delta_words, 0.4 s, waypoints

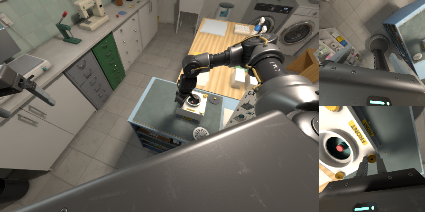R 140 619 398, 0 100 0, -64 0 -77, 23. L -386 287 174, 0 100 0, 94 0 34, 110. Base. Head -20 58. Camera 739, 0 85 53, 100 0 0

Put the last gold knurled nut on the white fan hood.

R right 1 near 1 cw 38 close 23 L right 0 B500500500 E501500
